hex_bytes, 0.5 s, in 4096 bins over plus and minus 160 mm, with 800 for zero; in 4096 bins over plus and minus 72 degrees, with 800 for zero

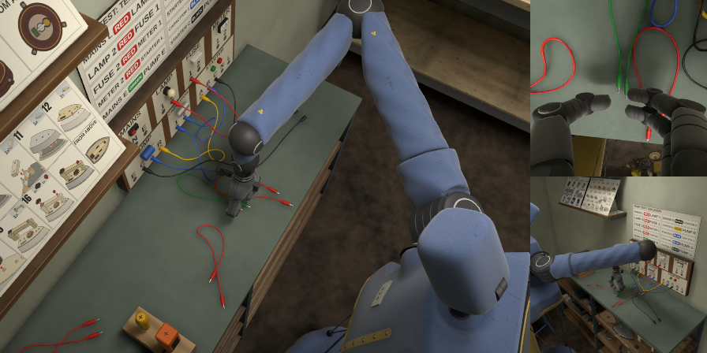R 31 1430 693, -1 100 -1, 42 1 91, 22, tips 0 -23 159, 15 22 160, -15 21 160. Base. Camera 1489, 6 87 48, 100 -7 0

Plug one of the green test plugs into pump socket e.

91B7D69DF7FD8057E9DAB800800800800800800800800800800800800
